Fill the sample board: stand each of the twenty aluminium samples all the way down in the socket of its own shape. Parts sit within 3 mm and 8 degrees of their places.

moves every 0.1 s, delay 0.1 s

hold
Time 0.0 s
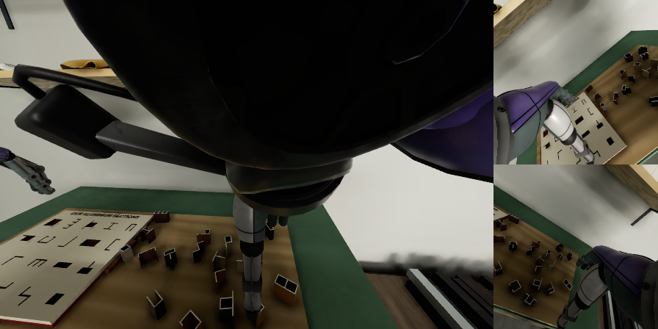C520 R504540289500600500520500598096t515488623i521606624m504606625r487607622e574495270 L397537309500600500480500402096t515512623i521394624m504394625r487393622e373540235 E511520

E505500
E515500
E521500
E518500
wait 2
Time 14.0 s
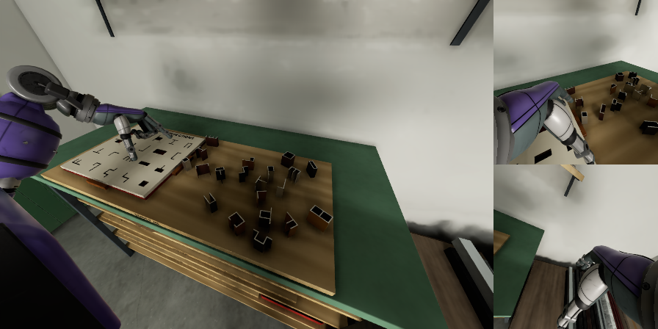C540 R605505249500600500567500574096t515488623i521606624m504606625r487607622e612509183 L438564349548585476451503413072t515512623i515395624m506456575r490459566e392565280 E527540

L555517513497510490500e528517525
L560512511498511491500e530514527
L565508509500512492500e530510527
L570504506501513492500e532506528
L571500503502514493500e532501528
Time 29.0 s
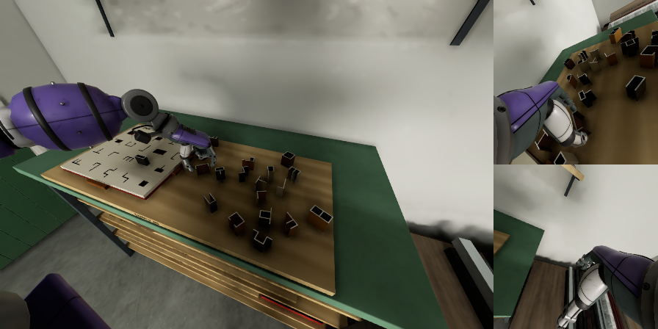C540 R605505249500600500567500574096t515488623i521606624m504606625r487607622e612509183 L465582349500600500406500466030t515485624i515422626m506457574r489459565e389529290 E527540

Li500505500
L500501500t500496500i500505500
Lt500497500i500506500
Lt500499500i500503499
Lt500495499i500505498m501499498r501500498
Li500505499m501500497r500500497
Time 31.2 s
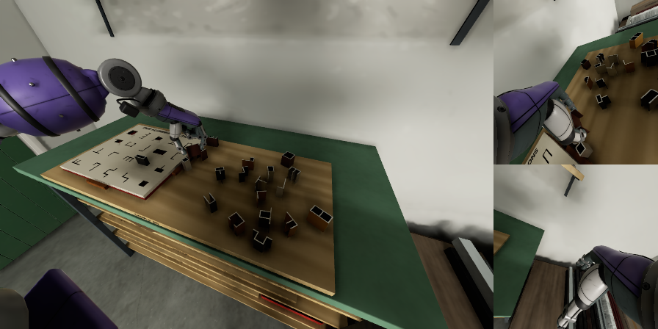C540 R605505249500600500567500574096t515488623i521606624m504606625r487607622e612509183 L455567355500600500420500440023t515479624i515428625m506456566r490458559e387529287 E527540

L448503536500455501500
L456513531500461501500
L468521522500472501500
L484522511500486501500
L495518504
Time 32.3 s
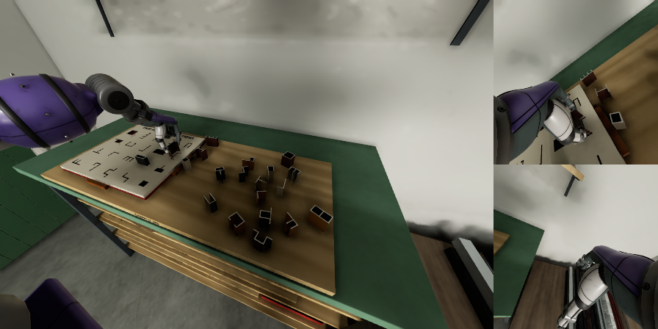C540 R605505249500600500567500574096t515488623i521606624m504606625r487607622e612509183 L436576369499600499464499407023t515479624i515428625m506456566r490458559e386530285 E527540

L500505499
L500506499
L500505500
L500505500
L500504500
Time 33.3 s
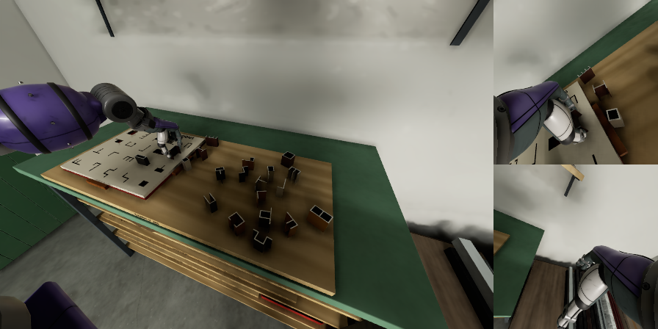C540 R605505249500600500567500574096t515488623i521606624m504606625r487607622e612509183 L436581368499600500465499406023t515479624i515428625m506456566r490458559e385531284 E527540

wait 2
L500501500t500497500i500503500
L500502500t501500500i500501500
Lt500501500i500499500
Lt500502500i500498500
Lt500502500i500498500
Lt500503500i500497500
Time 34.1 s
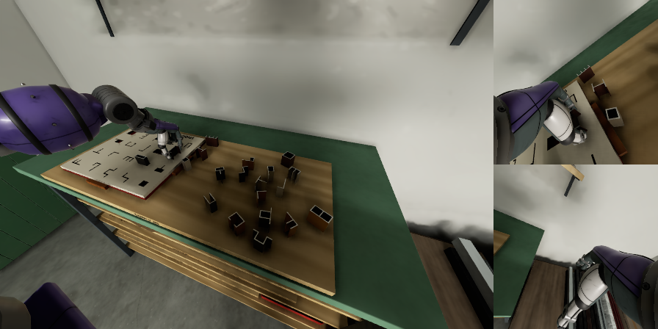C540 R605505249500600500567500574096t515488623i521606624m504606625r487607622e612509183 L436582368499600500465499406027t515482624i515425625m506456566r490458559e385531284 E527540

Lm500501503r500501502
L500494500t500502500i500498500m500501505r500501504
L500486500m500500506r500501505
L505478498500497500500i500499500m500500504r500501504
L513474494500493500500t500498500i500501500m500500503r500500503
L530478487500485500500t500493500i500507500
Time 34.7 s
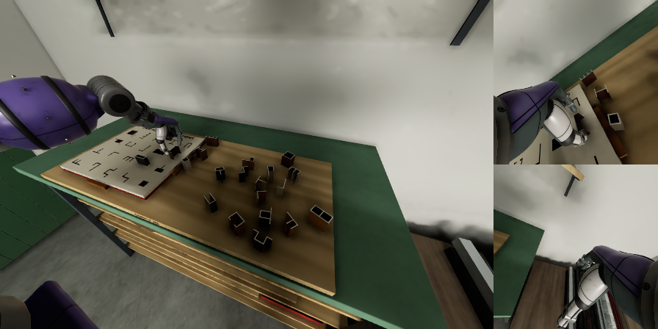C540 R605505249500600500567500574096t515488623i521606624m504606625r487607622e612509183 L439574367499600500469499405029t515483624i515423625m506457573r490460565e386530285 E527540

L547487480500476500500t500488500i500512500r500500501
L559495474500470500500t500489500i500512500
L562498473500469500500t500490500e537487545
Re499499498 L564499472500467500500t500497500i500505500e551483552
L563500473500468500500t500497500i500503500e564483553
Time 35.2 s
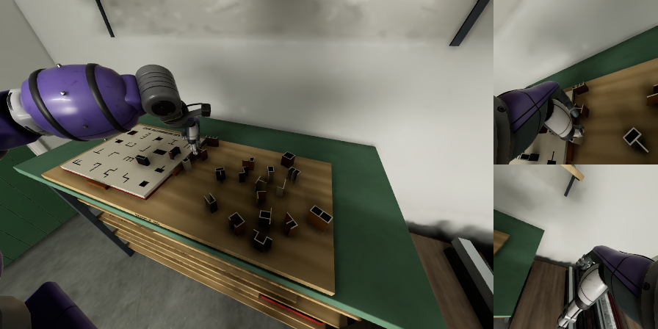C540 R605506249500600500567500574096t515488623i521606624m504606625r487607622e612509182 L466571355500600500518500402008t515469624i515437625m507457574r490460566e400526303 E527540

L564501472500467500500t500499499i500503499e577487551
L565500472499467500500t500501500i500501500e584482542
L564501472499467500500t500499500i500501500e588474530
Re501501502 L563500472500467500500t500497499i500503499m500500498r500500498e591465515
L563500472500467500500t500496499m500500497r500500497e592461502
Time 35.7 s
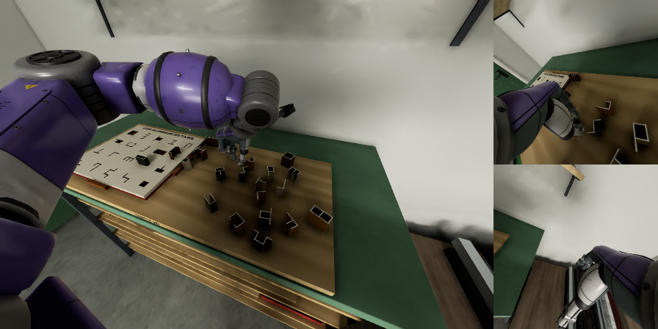C540 R605506249500600500567500574096t515488623i521606624m504606625r487607622e612509182 L499571341500600499568500427005t515468624i516440625m507457574r490460566e442514321 E527540

L562501473500468500500t500501500i500499500m500500501r500500501e590465490
L555502476501473500500t500499500i500501500m500500501r500500501e578477484
L546507479500477500500m500500499r500499499e562491484
L530511486500485499500m500500497r500500497e539503490
L515513493500492499500i500501500m500500497r500500497e520507496
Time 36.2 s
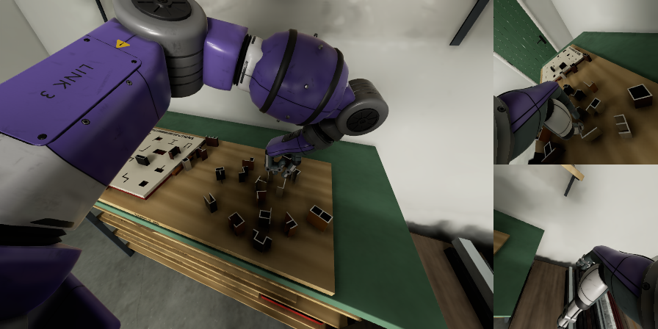C540 R605505249500600500567500574096t515488623i521606624m504606625r487607622e612509183 L524573330499600500594501465002t515466623i516443624m507456572r490459564e478504315 E527540

L505510498t500499500m500500497r500500497
Lt500502501i500496501m500500501r500500501
Lt500502501m500501503r500500504
hold
Li499499500m499500502
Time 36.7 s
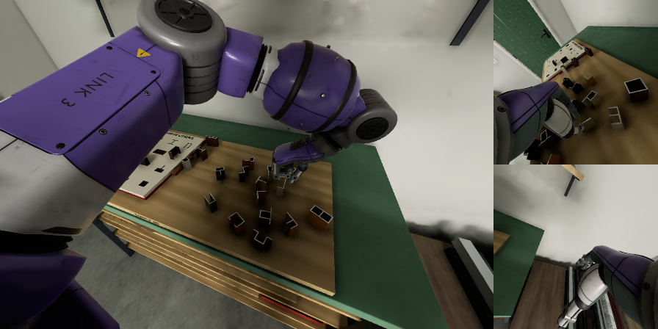C540 R605505249500600500567500574096t515488623i521606624m504606625r487607622e612509183 L525576329500600500594500467004t515467624i516439625m507457573r490460565e480506315 E527540

L500503500m499499502
L500508500m500499501
L500513500
L500515500
L500513500
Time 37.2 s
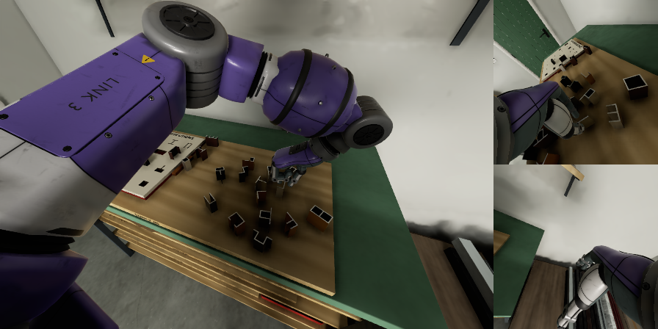C540 R605505249500600500567500574096t515488623i521606624m504606625r487607622e612509183 L525580329500600500594500467005t515468624i515439625m506456574r490459566e480508315 E527540

L500510500t500499500
L500506500t500495500i501504500
hold
Lt500495500
Lt500495500i500504500
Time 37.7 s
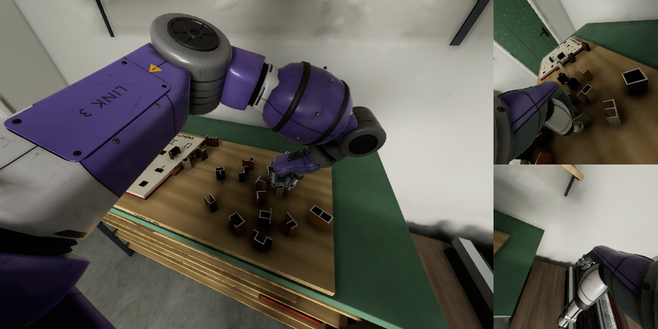C540 R605505249500600500567500574096t515488623i521606624m504606625r487607622e612509183 L525583329500600500594500467000t515463624i516443625m506456574r490459566e481510316 E527540

Lt500496500
Lt500495500i500504500
Lt500499500
L500498500t500495498i501504498m500500499r500500499
L500493500m500500497r500500497
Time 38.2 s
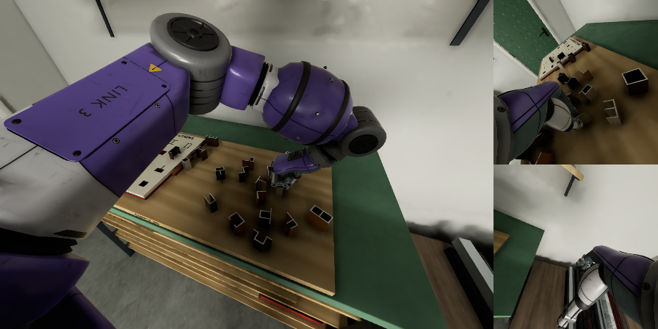C540 R605505249500600500567500574096t515488623i521606624m504606625r487607622e612509183 L525583329500600500594500467000t515460625i516446626m506456574r490459566e481510316 E527540

L500485500t500494498i500504499
L500476500i500505499m500500497r500500497
L500473500m500500497
L500475500r500499498
L500484500e497490497
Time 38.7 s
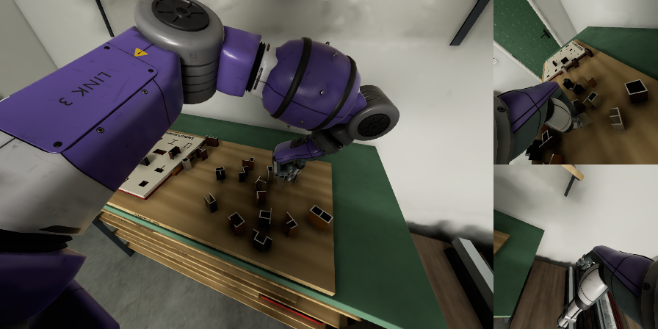C540 R605505249500600500567500574096t515488623i521606624m504606625r487607622e612509183 L525572329500600500594500467000t515459624i516446626m507456569r490459561e479505315 E527540

L500492500e499492497
hold
hold
L496496502
L489491505e490489499
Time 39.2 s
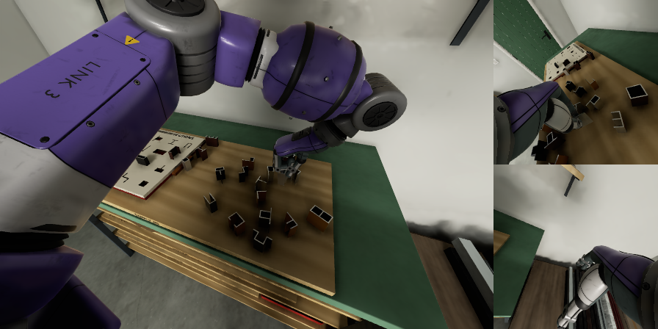C540 R605505249500600500567500574096t515488623i521606624m504606625r487607622e612509183 L525570329500600500594500467000t515459624i516446626m507456569r490458561e478502314 E527540

L473489511e478481499
L458491517500499501500
L446495522
L439498526500499502500
L437500527501499502500
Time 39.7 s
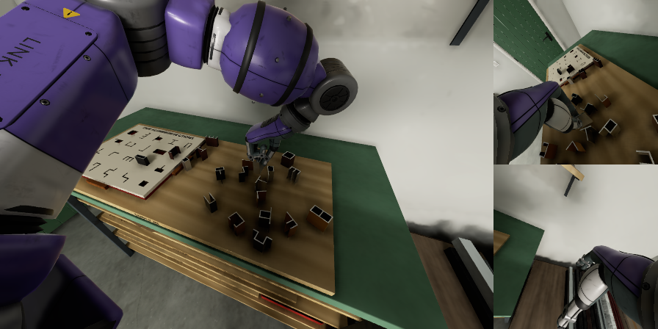C540 R605505249500600500567500574096t515488623i521606624m504606625r487607622e612509183 L503566338499600500595501467000t515459624i516446626m507456569r490458561e459497316 E527540

L436500526501499502500
L438500526501499502500
L437500526501498503500
L438500526
L437500526500499502500e450520491
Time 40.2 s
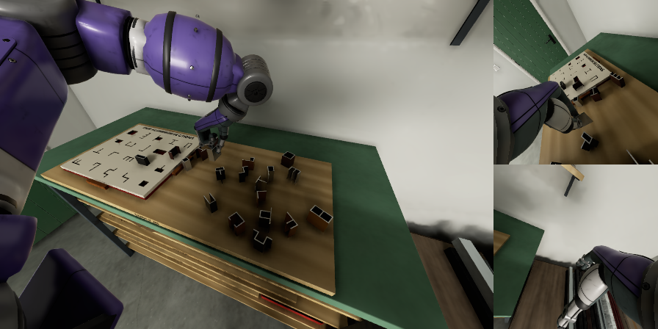C540 R605505249500600500567500574096t515488623i521606624m504606625r487607622e612509183 L471566352496600501595504470000t515459624i516446626m507456569r490458561e431500314 E527540

L437500527501499502500e452523489
L436501527501498502500t502495499e457525488
L438500526501499502500e463523487
L437500526501499503500e467523486
L438499526e472521486
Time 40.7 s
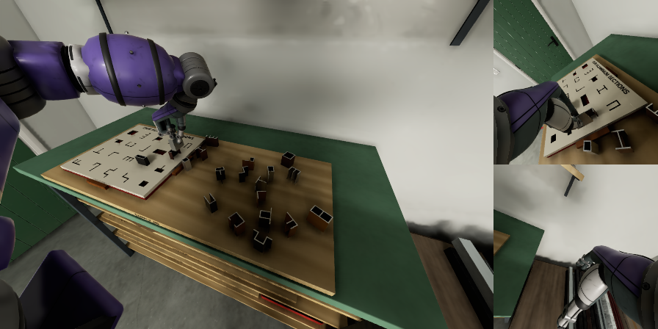C540 R605505249500600500567500574096t515488623i521606624m504606625r487607622e612509183 L438566365493600502596507471000t516459625i516446626m507456569r490458561e410513308 E527540

L436501527501498502500e477519487
L437502527501498502500e483514489
L443505525502499502500e488511492
L455512520e492512496
L472520513501500501500
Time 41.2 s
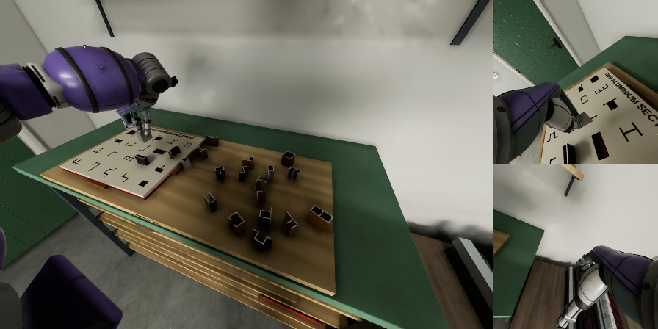C540 R605505249500600500567500574096t515488623i521606624m504606625r487607622e612509183 L408569377491600502596510474000t516459625i516446626m507456569r490458561e401520303 E527540

L487521507501500501500
L496517503
L500510501
L501505500
L501501500
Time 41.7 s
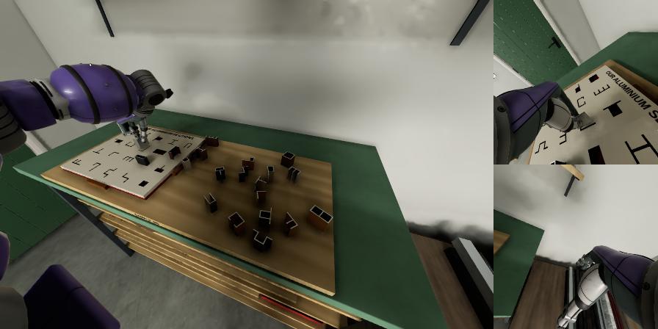C540 R605505249500600500567500574096t515488623i521606624m504606625r487607622e612509183 L405576379490599503596511474000t516459625i516446626m507456569r490458561e401523303 E527540

hold
hold
L500503500500502500500
L500505500499504499500
L499506500
L500505500
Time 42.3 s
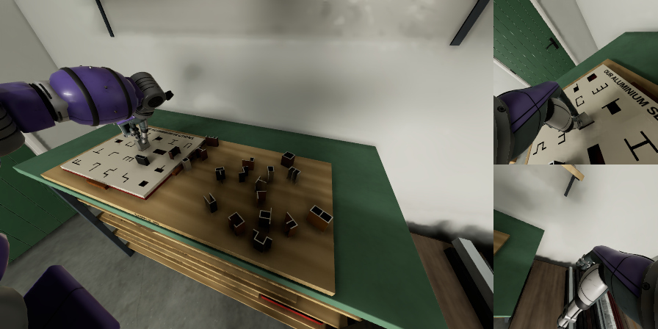C540 R605505249500600500567500574096t515488623i521606624m504606625r487607622e612509183 L405578379491600503595510471000t516459625i516446626m507456569r490458561e400523303 E527540

L500504500
L501504500
L500505500
L500505500
L500505500t500495498i501505498
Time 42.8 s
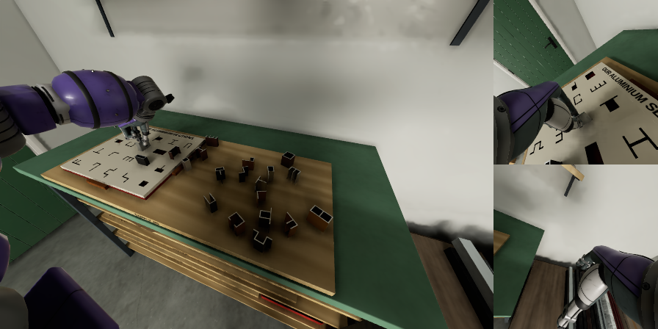C540 R605505249500600500567500574096t515488623i521606624m504606625r487607622e612509183 L405580379491600502595510471000t516459625i516446626m507456569r490458561e401524303 E527540

L500504500
hold
L500501500
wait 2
L500502500t500498499i500503499
Lt500501500i500501500
Li500499500
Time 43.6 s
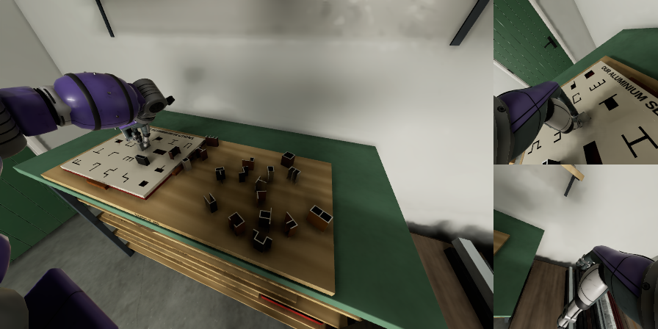C540 R605505249500600500567500574096t515488623i521606624m504606625r487607622e612509183 L405582379491600503595510471000t515459624i516445625m507456569r490458561e401524303 E527540

Lt500501500i500498500
Lt500502500i500497500
Lt500503500i499497500
Lt500506500i499495500m500500502r500501502
L500494500i499497500r500501504
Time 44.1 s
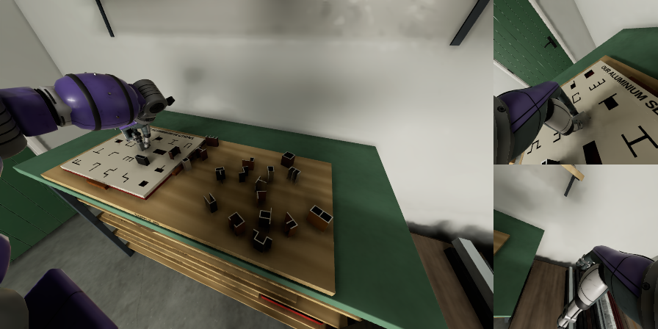C540 R605505249500600500567500574096t515488623i521606624m504606625r487607622e612509183 L405582379491600503595510471000t515463624i516441625m507456569r490459561e401524303 E527540

L500487500t500504500i500498500m500500502r500501504
L506479500500501500500m500500502
L515475498500503499500i500499500m500500502r500500502
L533478496500506498500t500506500i499494500m500500502
L550487493499508497500t500512500i499488500m500500502e509490506
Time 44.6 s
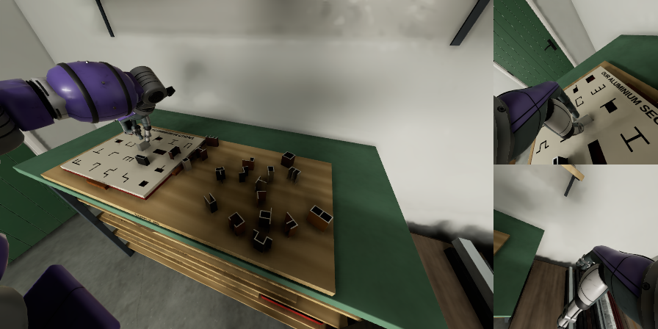C540 R605505249500600500567500574096t515488623i521606624m504606625r487607622e612509183 L411572378492600503594508467006t515468624i516438625m507456573r490460566e401522303 E527540

L563495491498510497500t500512500i499489500e516489512
L565499491498511497500i500493500e519491514
L565501491498511497500t500503500e522491515
L566501491498511497500
L559504491498510497500
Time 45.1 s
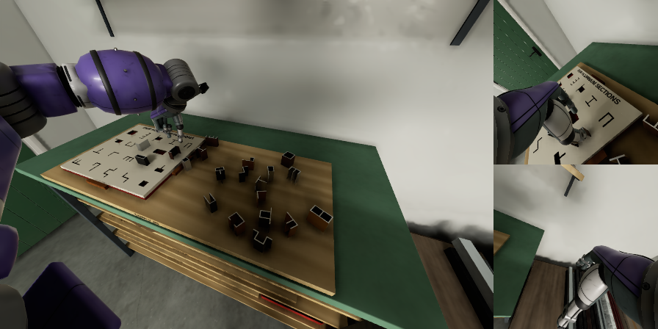C540 R605505249500600500567500574096t515488623i521606624m504606625r487607622e612509183 L444571374497600501586503449024t515480624i515427625m507456574r490460566e411517310 E527540

L547508493498508497500
L531512496499505498500
L516512498500503499500
L505509499
hold
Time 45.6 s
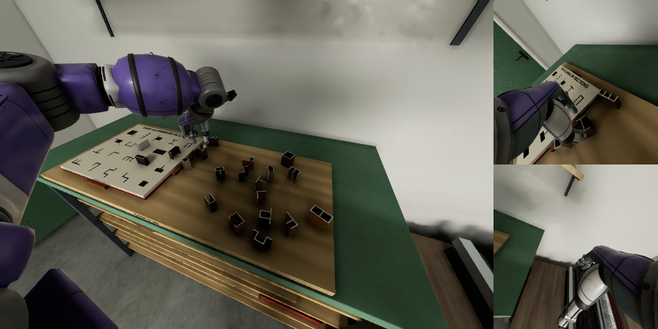C540 R605505249500600500567500574096t515488623i521606624m504606625r487607622e612509183 L459576371500600500581500442024t515480624i515427625m507456574r490460566e418518314 E527540

hold
L500500500
hold
L500503500
L499508501
L499512501
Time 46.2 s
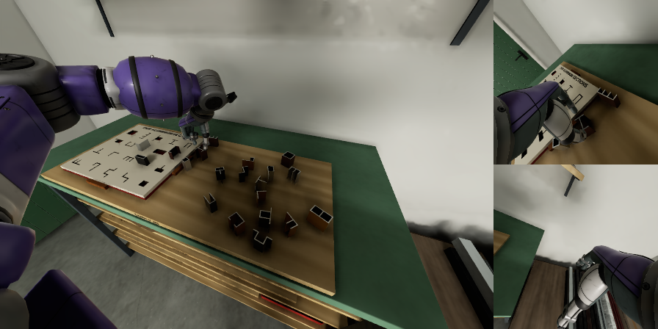C540 R605505249500600500567500574096t515488623i521606624m504606625r487607622e612509183 L459577372500600500581500442024t515480624i515427625m507456574r490460566e418519314 E527540

L499514500
L500513499
L500510500t501498500i500501500
L500506500t501494500i500505500e502500501
L500504500t500494500e501497500
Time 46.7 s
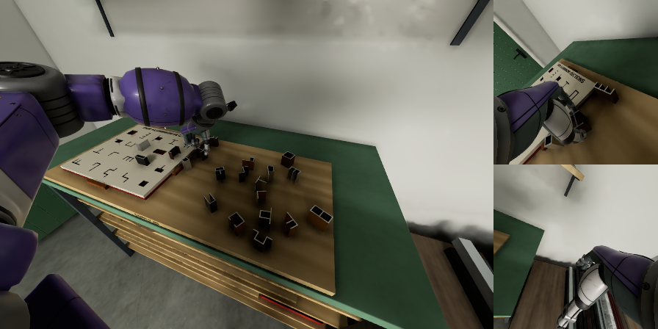C540 R605505249500600500567500574096t515488623i521606624m504606625r487607622e612509183 L458583372500600500582500442021t515478624i515429625m507456574r490460566e418520315 E527540

Lt500495500i500505500
Lt500496500i500505500
Lt500499500i500502500
Lt500495499i500506499m500500498r500500498
Li501505498m500500497r500500497
L500497500t500493498i501507498m500500497r500500497
L500492500m500500497r500500497
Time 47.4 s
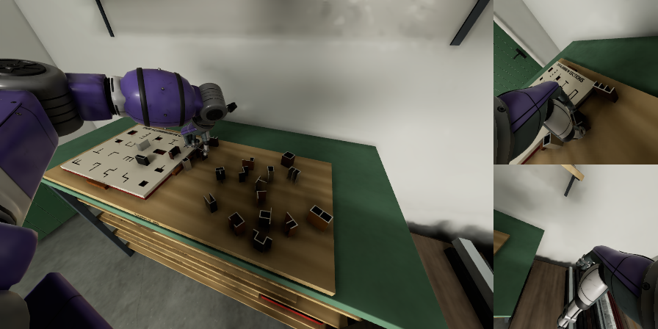C540 R605505249500600500567500574096t515488623i521606624m504606625r487607622e612509183 L458583372500600500582500442015t515474625i515433625m507456572r490460564e418520315 E527540

L500484500m500500497r500500497
L500477500m500500497r500500497
L500474500499499500500
L500475500m500500498r500499498
L500484500
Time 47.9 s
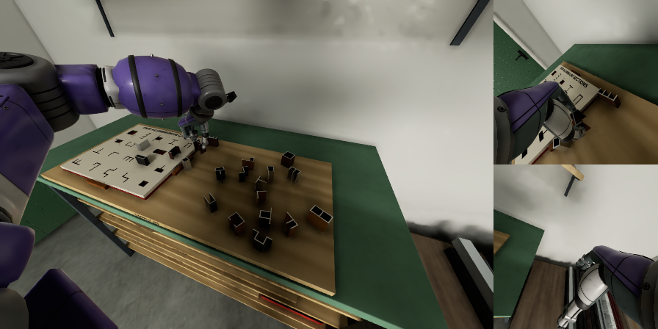C540 R605505249500600500567500574096t515488623i521606624m504606625r487607622e612509183 L459573372500600500582500443015t515474624i515433625m507456568r490459560e418517314 E527540

L500492500
hold
hold
L496496502500505500500
L490491506500511500500
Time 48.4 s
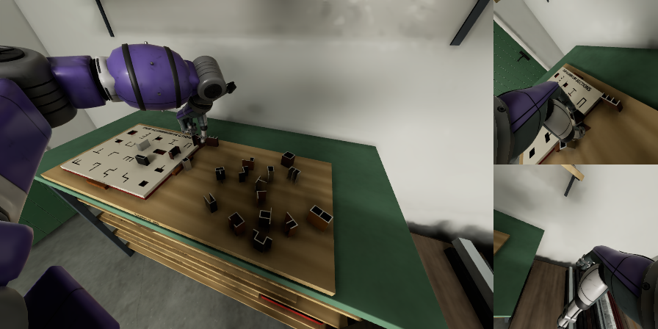C540 R605505249500600500567500574096t515488623i521606624m504606625r487607622e612509183 L458570372500600499582500442015t515474624i515433625m507456567r490459559e417516313 E527540

L479490513500524500500
L468493520500536500500e461506475
L459497524500546500500
L457499526501550499500
L458501525501548500500
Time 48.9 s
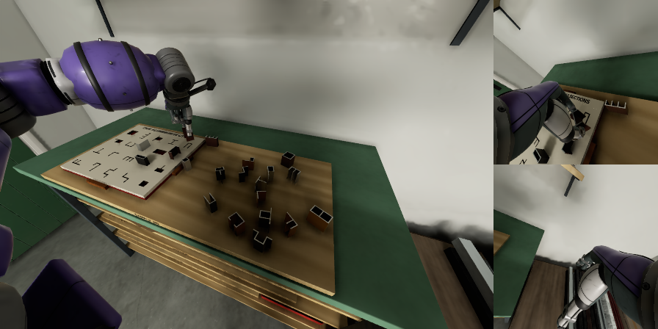C540 R605505249500600500567500574096t515488623i521606624m504606625r487607622e612509183 L444567380499600499537499407015t515474624i515433625m507456567r490459559e399521301 E527540

L462501523501543500500
L466506520501538500500
L473515517501531499500
L481521512501522499500
L490521506502511500500
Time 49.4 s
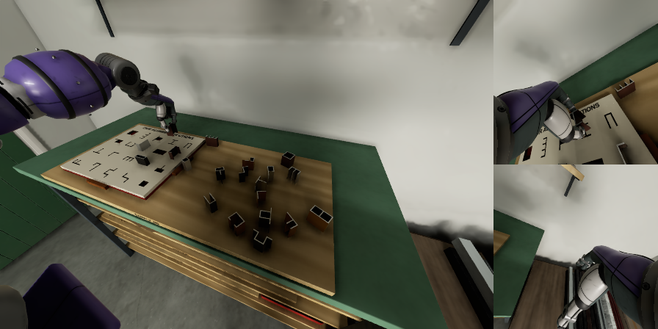C540 R605505249500600500567500574096t515488623i521606624m504606625r487607622e612509183 L427571391500600499472499404015t515474624i515433625m507456567r490459559e396525298 E527540

L497516502
L500509500t501493499
hold
L500501500
hold
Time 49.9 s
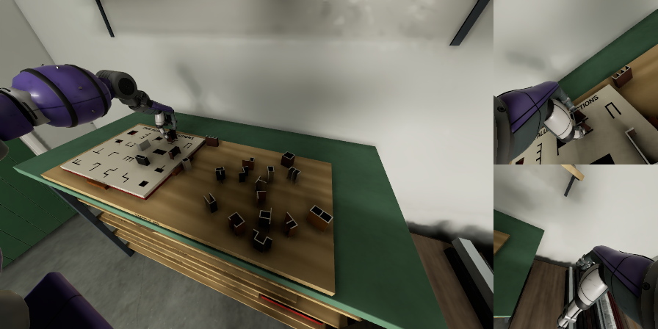C540 R605505249500600500567500574096t515488623i521606624m504606625r487607622e612509183 L426577392500600501466501406014t515474624i515433625m507456567r490459559e395526298 E527540

hold
L500502499499501500500
L500504499
L500505500
L500505500
L500505500
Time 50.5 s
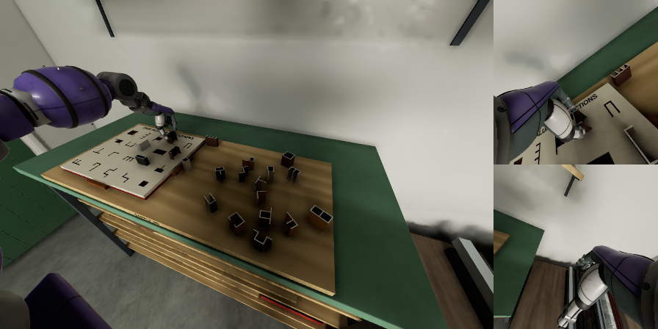C540 R605505249500600500567500574096t515488623i521606624m504606625r487607622e612509183 L426578391500600500465500406014t515474624i515433625m507456567r490459559e396527298 E527540

L500504500
L500505500
L500505500
L500505500
L500504500
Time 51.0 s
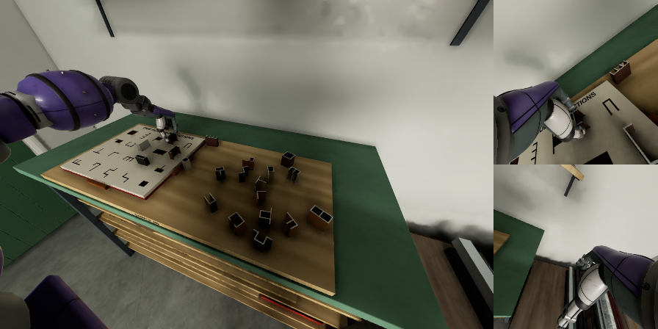C540 R605505249500600500567500574096t515488623i521606624m504606625r487607622e612509183 L426581391500600500465500406014t515474624i515433625m507456567r490459559e396527298 E527540

hold
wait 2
L500501500t501497500i500503500
L500502500t500501500i500501500
Li500499500
Lt500502500i500498500
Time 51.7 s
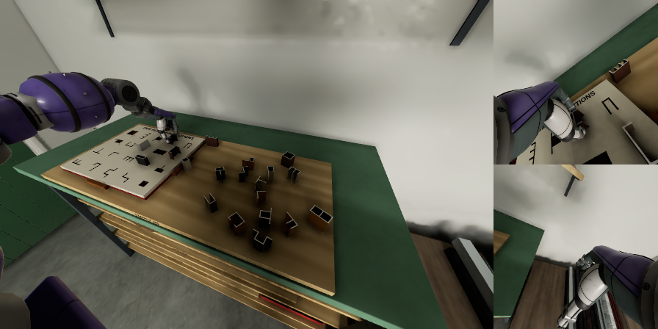C540 R605505249500600500567500574096t515488623i521606624m504606625r487607622e612509183 L426582391500600500465500406016t515475625i515432625m507456567r490459559e396527298 E527540

Lt500502500i500498500
Lt500503500i500497500
Lt500503500m500500503r500501502
L500494500i500498500m500500505r500501505
L500486500m499500506r500501506
L507478497500498500500t500501500i500499500
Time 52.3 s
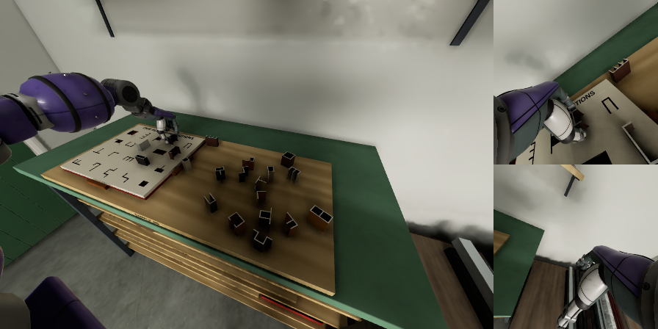C540 R605505249500600500567500574096t515488623i521606624m504606625r487607622e612509183 L426581391499600500465500406022t515479625i515428626m507456570r490460562e396527298 E527540

Re500500501 L516474493500495500500t500499500i500501500r500500502e498492497
L533478486500490500500t500502500i500498500m500500502r500500501e498492497
L551487478500485500500r500500501e502493501
L563496473500482500500e508492508
L566498472500480500500
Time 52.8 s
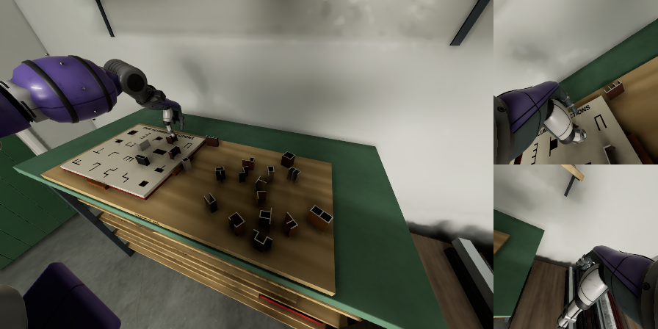C540 R605505249500600500567500574096t515488623i521606624m504606625r487607622e612509183 L441571385499600500481500402024t515480625i515426626m506456574r490460566e396523298 E527540

L568499471500480499500
L566501472500480499500
L567501471499480499500e545482531
L566500472499480500500e554479531
L567499471500480500500e562480529
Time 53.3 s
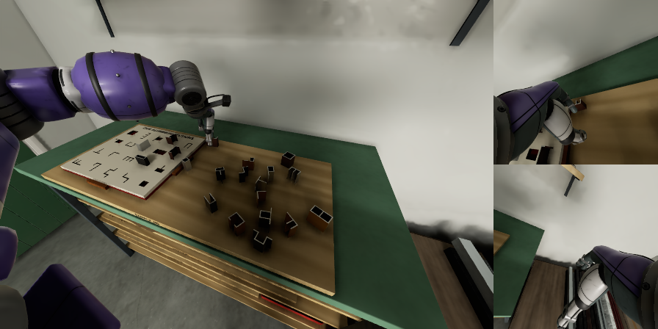C540 R605505249500600500567500574096t515488623i521606624m504606625r487607622e612509183 L476571370500600500516500401025t515481625i515425626m506456574r490460566e415515312 E527540

L566500471500480500500e568484525
L567500471500479499500e575490521
L566500472499480499500e577495514
L567501472499480499500e578499507
L567501471500480500500e581497498
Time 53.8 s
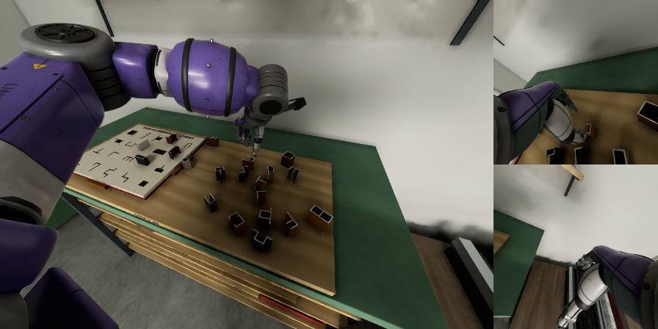C540 R605505249500600500567500574096t515488623i521606624m504606625r487607622e612509183 L509571355500600500549500413025t515481625i515425626m506456574r490460566e452511321 E527540

L561503473500482500500e576495490
L551507477500485500500e565499486
L535510485500490500500
L519513492500495500500
L507510498
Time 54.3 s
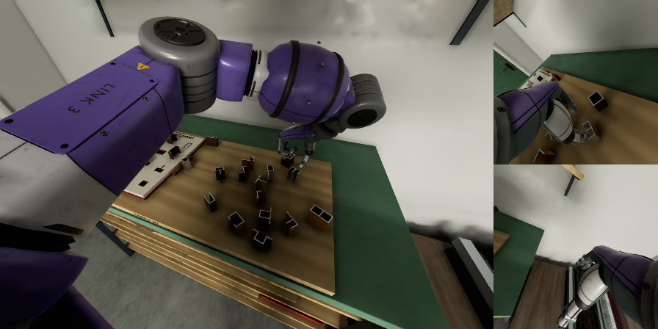C540 R605505249500600500567500574096t515488623i521606624m504606625r487607622e612509183 L535574344499600500570500429025t515481625i515425626m506456574r490460566e481511316 E527540

hold
hold
hold
L500504500500499499500
L500510500
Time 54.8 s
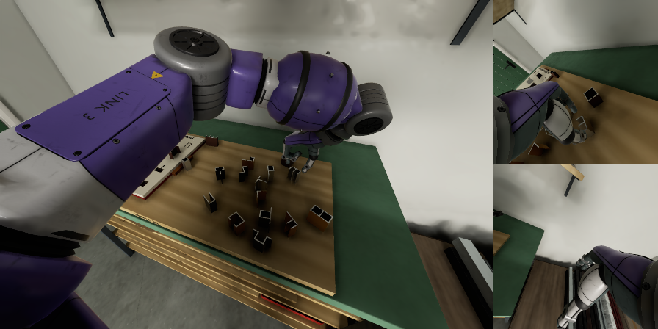C540 R605505249500600500567500574096t515488623i521606624m504606625r487607622e612509183 L536576344500600500571500430025t515481625i515425626m506456574r490460566e481513316 E527540

L500514500
L500515500
L500512500
L500509500t500496500i500503500
L500505500t500494500i500506500
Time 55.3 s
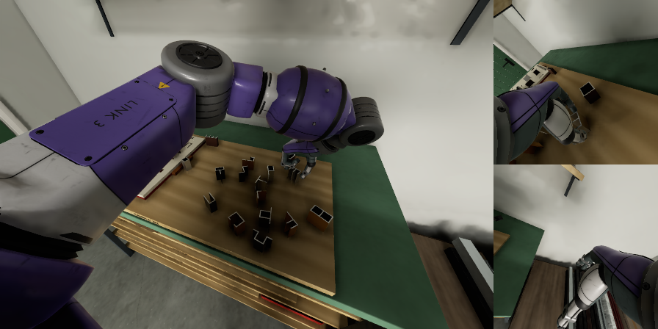C540 R605505249500600500567500574096t515488623i521606624m504606625r487607622e612509183 L536582344500600500571500430024t515480625i515426626m506456574r490460566e482516317 E527540

hold
L500501500t500495500i500506500
Lt500495500i500506500
Lt500497499i500504499
Lt501495498i501506498m500500497r500500498
L500500500r500500497
L500496500t501492499i501507499m500500497r500500497
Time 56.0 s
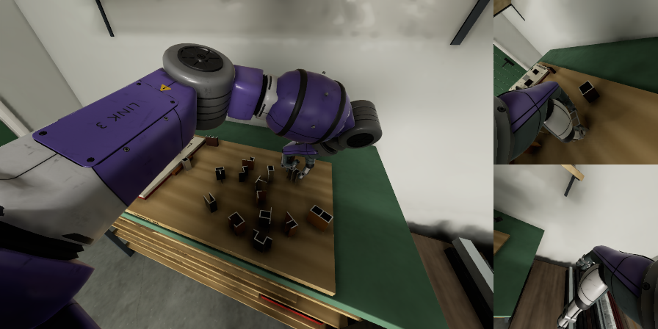C540 R605505249500600500567500574096t515488623i521606624m504606625r487607622e612509183 L536583344500600500571500430016t515475624i516432625m506456572r490460564e482517317 E527540

L500490500i500507499m500500497r500500497
L500481500
L500475500t500493499m500500497r500499497
L500473500e498484497
L500478500e498486497
